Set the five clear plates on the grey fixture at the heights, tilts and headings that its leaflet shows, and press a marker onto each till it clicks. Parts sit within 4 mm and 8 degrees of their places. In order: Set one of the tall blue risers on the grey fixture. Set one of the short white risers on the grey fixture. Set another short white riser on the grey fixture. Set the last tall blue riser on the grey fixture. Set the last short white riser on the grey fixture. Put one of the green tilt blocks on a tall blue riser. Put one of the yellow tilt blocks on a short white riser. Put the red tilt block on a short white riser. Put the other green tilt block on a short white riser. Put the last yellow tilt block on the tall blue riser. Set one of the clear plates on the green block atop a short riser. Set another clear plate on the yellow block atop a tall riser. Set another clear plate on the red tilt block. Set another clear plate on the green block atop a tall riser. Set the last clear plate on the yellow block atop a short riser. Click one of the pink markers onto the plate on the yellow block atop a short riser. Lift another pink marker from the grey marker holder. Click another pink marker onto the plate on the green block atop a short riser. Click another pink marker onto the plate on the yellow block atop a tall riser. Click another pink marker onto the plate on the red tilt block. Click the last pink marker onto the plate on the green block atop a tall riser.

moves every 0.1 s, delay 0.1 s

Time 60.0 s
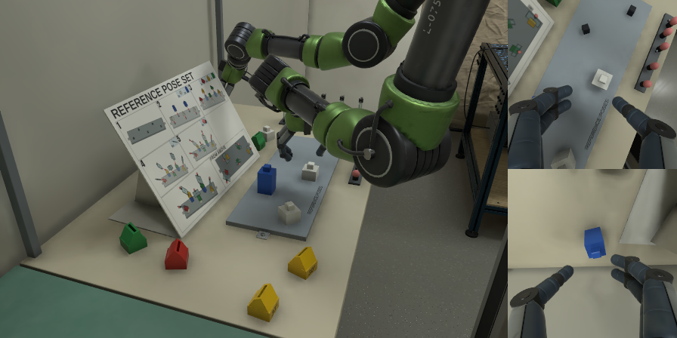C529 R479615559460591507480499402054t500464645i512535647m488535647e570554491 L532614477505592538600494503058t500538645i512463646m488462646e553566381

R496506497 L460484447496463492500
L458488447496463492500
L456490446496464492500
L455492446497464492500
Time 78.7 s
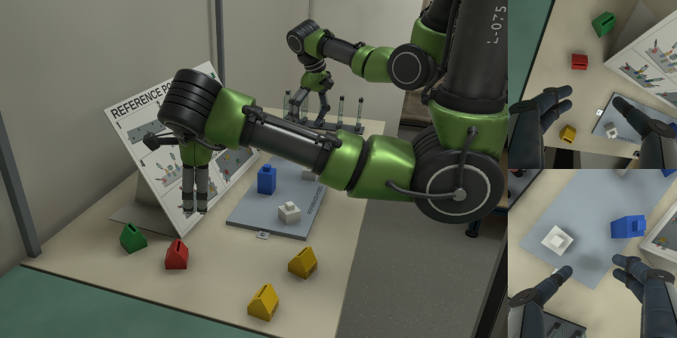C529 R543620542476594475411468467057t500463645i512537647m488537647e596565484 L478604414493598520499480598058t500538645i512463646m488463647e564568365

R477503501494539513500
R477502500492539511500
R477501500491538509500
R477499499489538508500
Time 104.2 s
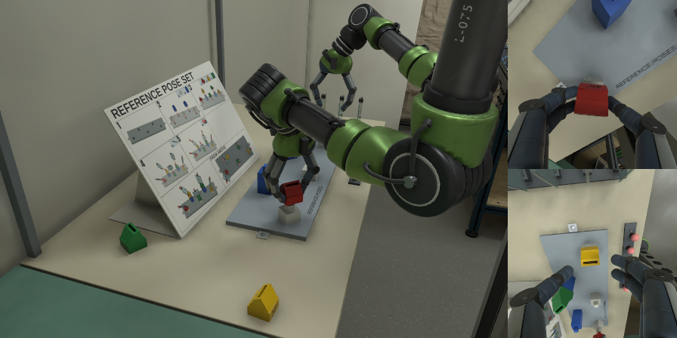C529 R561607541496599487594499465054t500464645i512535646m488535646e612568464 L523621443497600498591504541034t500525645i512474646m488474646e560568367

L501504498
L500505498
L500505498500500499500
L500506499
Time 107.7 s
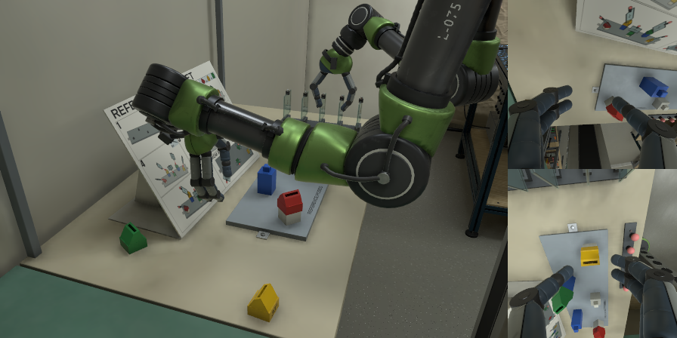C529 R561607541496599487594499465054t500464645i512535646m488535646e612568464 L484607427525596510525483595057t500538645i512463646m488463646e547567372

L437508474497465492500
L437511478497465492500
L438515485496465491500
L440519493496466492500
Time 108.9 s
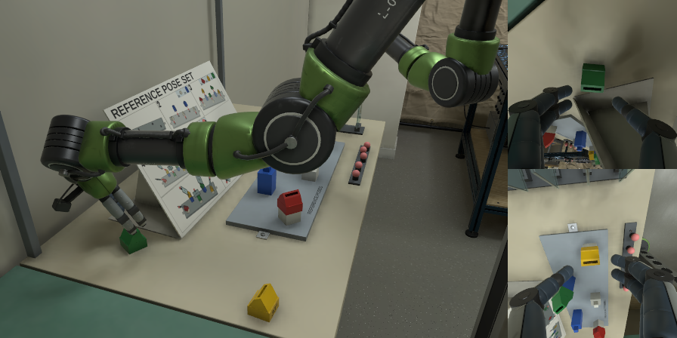C529 R561607541497599487594499465054t500464645i512535646m488535646e612568463 L441623424532591526437500578057t500538645i512463646m488463646e517556376

hold
hold
L501513500
L501526500t500497500i500503500m500503500
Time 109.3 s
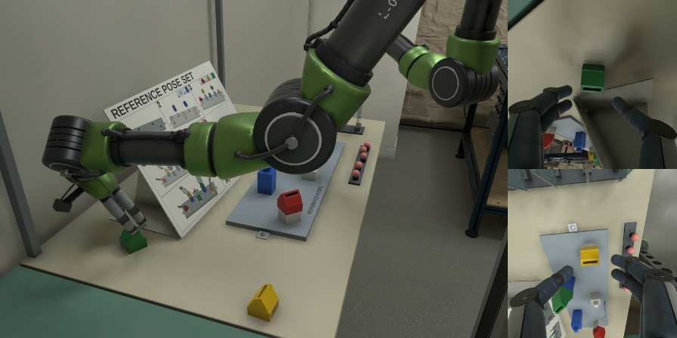C529 R561607541497599487594499465054t500464645i512535646m488535646e612568463 L441624425531591526437500578057t500538645i512463646m488463646e517556376

L502534500t500494500i500504500m500504500
L502534499t500497500i500503500m500503500
L501523499t500493500i500505500m500505500
L501512499t500501500i500501500m500501500
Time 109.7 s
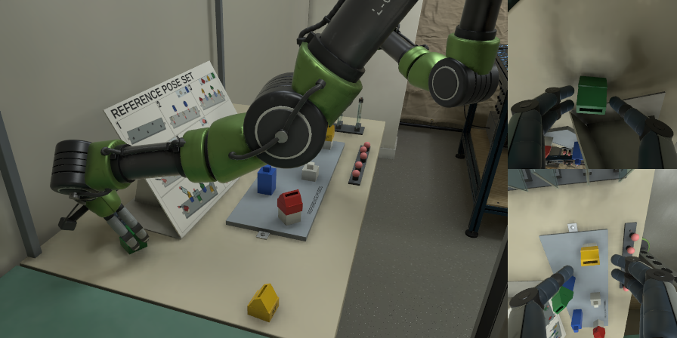C529 R561607541497599487594499465054t500464645i512535646m488535646e612568463 L441634425532591526437500578050t500534645i512466646m488466646e514555377

hold
Lt500497500i500503500m500504500
Li500504500m500505500
hold
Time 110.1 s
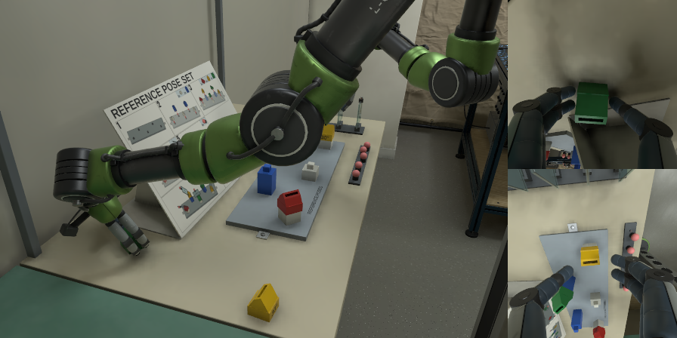C529 R561607541496599487594499465054t500464645i512535646m488535646e612568463 L441636425531591526437500578046t500532645i512469646m488469646e513554377

Lt500496500i500504500m500505500
Lt500496500i500504500m500505500
Li500504500m500504500
Lt500496499m500504499
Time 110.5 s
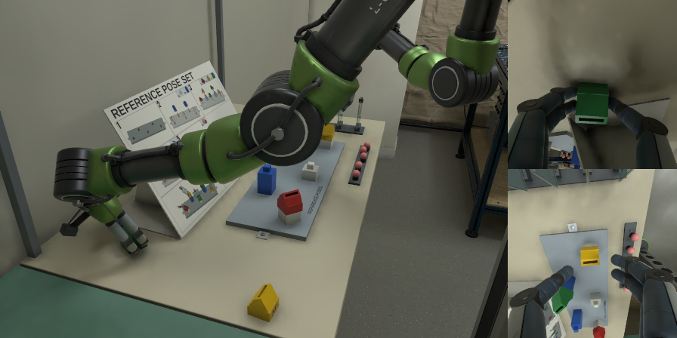C529 R561607541497599487594499465054t500464645i512535646m488535646e612568463 L441636425531591526437500578037t500528645i512473646m488473647e513554377

Lt500484495i500511497m500512496
Lt500475490i500519494m500520493
Lt500477491i500518494m500518494
Lt500478492m500519494
Lt500480493m500518495
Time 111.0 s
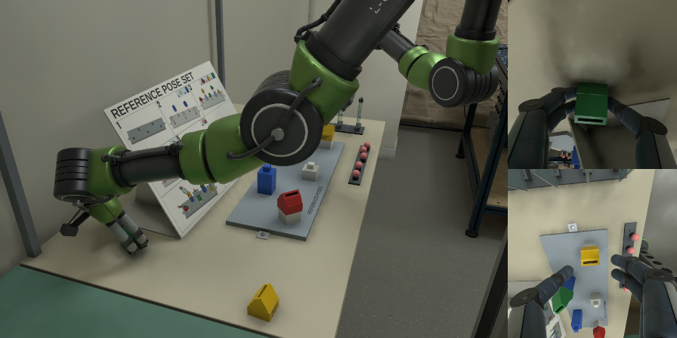C529 R561607541497599487594499465054t500464645i512535646m488535646e612568463 L441636425531591526437500578034t500525644i512474646m488474646e513554377

Li500517495
Lt500481494
hold
R502494501 L501494499500501501500t500482494i500516495m500517495
R505483502501501499500 L502486498500504502500i500516496
R507474504502501498500 L505477495502511505500
R508469504502501497500 L510469491503520509500m500516495
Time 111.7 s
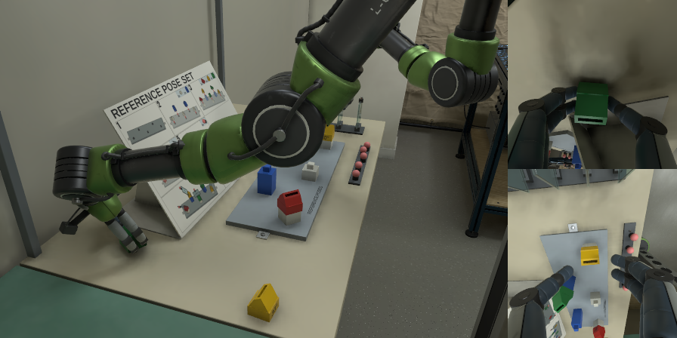C529 R561605541497599488594499465054t500464645i512535646m488535646e612568464 L441635425531592525439499579034t500525644i512474646m488474646e514555377

R507474503 L516464486504529513500
R505484502501501499500 L521462483504535516500
L525463483504538517500
L528465486503539517500t500483495i500515496
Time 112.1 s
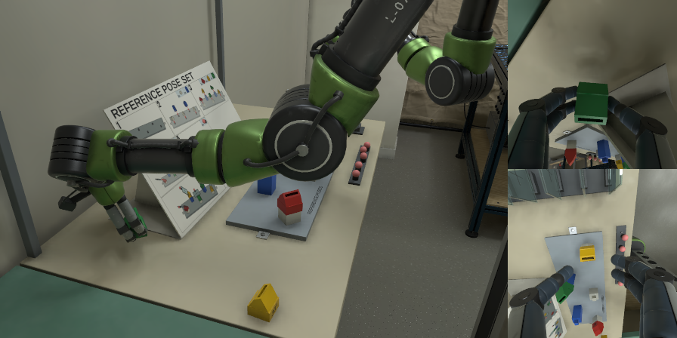C529 R563597543499599490593497464054t500464645i512535646m488535646e611568466 L445624421525595521464489593034t500525644i512474646m488474646e521559374

L530467491502540517500
L531470496500540517500
L531473501499540517500
L531475504498539516500m500515496
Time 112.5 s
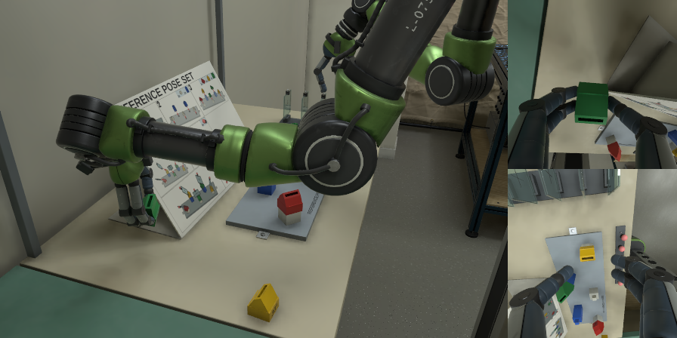C529 R564596543499599490593497463054t500464645i512535646m488535646e611568466 L454613417512598515511484598034t500526644i512474646m488474646e530562373

R501499499 L527478505498535514500i500514496
L522482504498528511500t500483495
L515488502498519508500
hold
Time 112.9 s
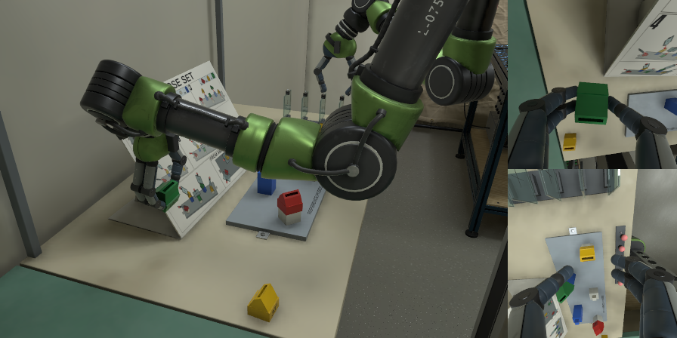C529 R564596543499599490593497463054t500464645i512535646m488535646e611568466 L463605418499599510552491585034t500526644i512474646m488474646e536564373

hold
L501499500
L501499500500501499500
hold
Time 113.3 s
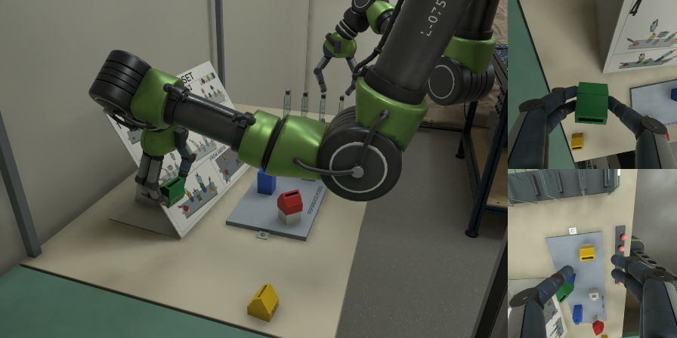C529 R563596543499599490593497463054t500464645i512535646m488535646e611568466 L465604418496599510559494580034t500526644i512474646m488474646e537565373

hold
hold
B500494498
B500484495
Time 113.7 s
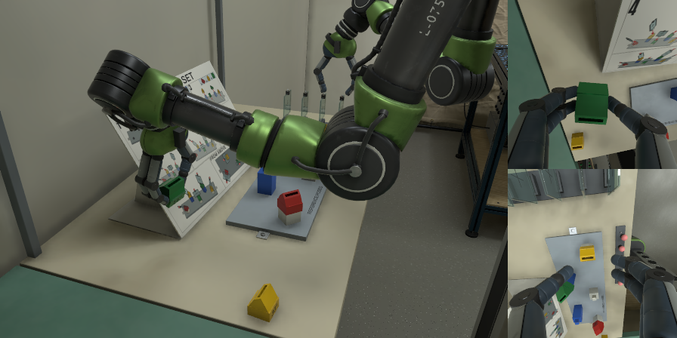C529 R563596543499599490593497463054t500464645i512535646m488535646e611568466 L465604418497600510560494580034t500526644i512474646m488474646e537565373

L501499501500500501500 B499473492
B499463489
R504502505499500500500 B499454487
B499447485
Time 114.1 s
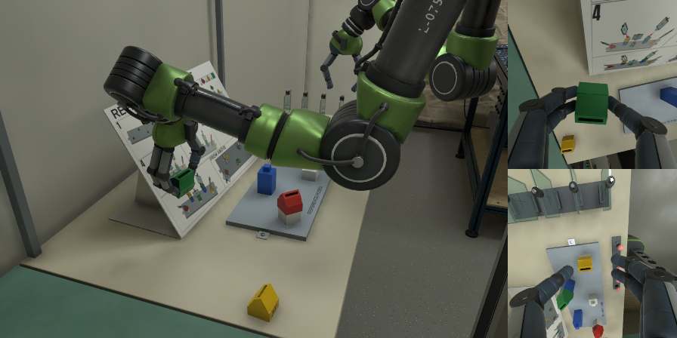C529 R571596552499600490592497461054t500464645i512535646m488535646e618568475 L469604430497599510562494578034t500526644i512474646m488474646e541565384

L502499501 B498442483
B498439481
B498439481
B498440482
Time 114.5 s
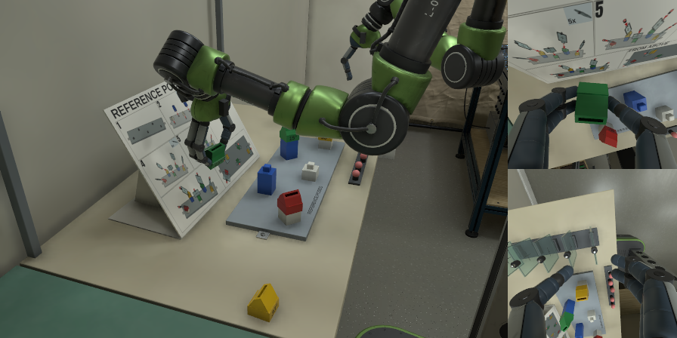C529 R591596576499599490590497457054t500464645i512535646m488535646e633568496 L484604459497599510566494575034t500526644i512474646m488474646e553565409

B498443483
B499449485
B499456487
B499465490
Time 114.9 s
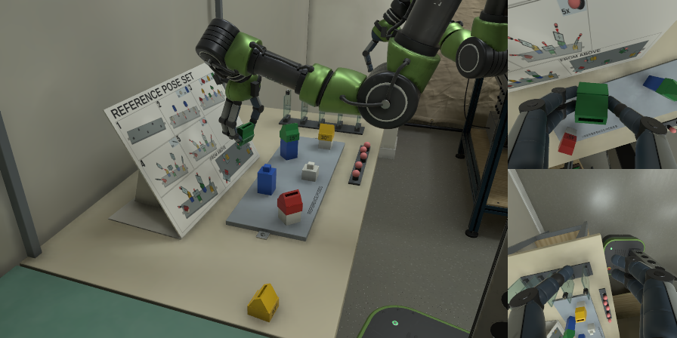C529 R613597598498599489588497452054t500464645i512535646m488535646e650568516 L499604487498599510570495572034t500526644i512474646m488474646e565565433

B499475493
B500486496
hold
hold
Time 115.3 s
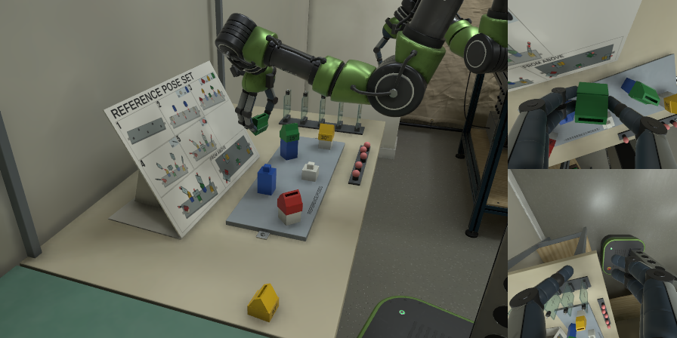C529 R623597608498599489587497450054t500464645i512535646m488535646e658568525 L507604500498599510571495570034t500526644i512474646m488474646e571565444

hold
Lt500484496
hold
hold
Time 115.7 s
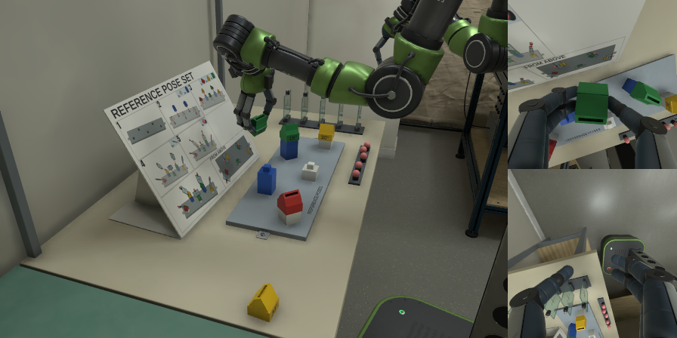C529 R622596607498599490587497450054t500464645i512535646m488535646e658568525 L506604499498599510571494570034t500526645i512474646m488474646e571565444

hold
Lt500485495i500513496m500513496
hold
Lt500486496
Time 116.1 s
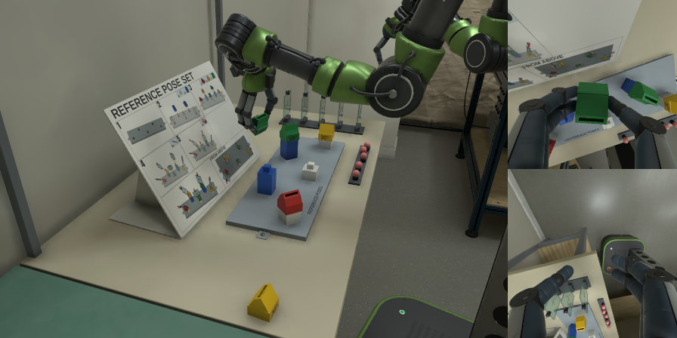C529 R623597608498599490587497450054t500464645i512535646m488535646e658568525 L507604500498599510571494570035t500526645i512474646m488474646e571565444

Li500512497
hold
hold
L504502499499504505500
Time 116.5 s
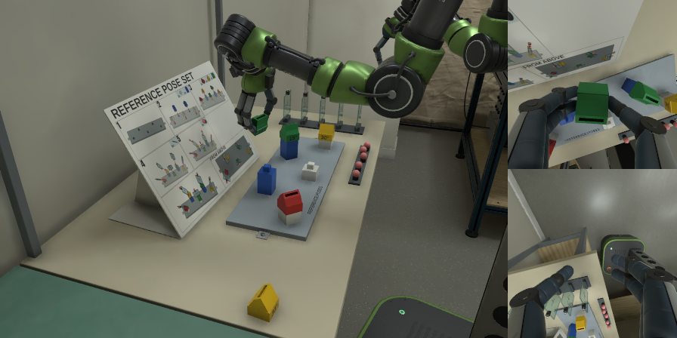C529 R623596608498599490587497450054t500464645i512535646m488535646e658568525 L506604499498599510571494570035t500526645i512474646m488474646e571565444

L508505499499509510500
L514508499498517516500
L518510498497523520500
L521511497495528523500
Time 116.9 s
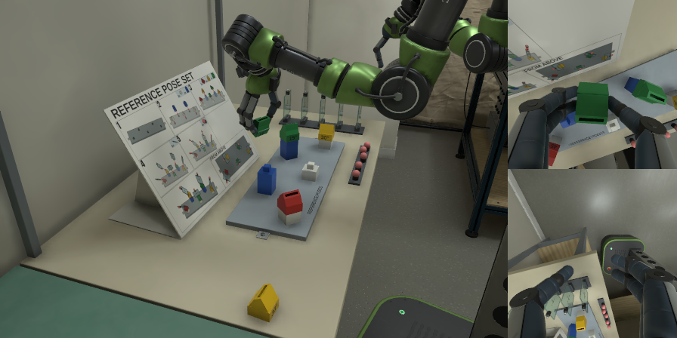C529 R623596608498599490587497450054t500464645i512535646m488535646e658568525 L508606499490599510577502563035t500526645i512474646m488474646e575566443

L522511496494531523500
L522510495492533522500
L522510494491535520500
L521509493490536519500
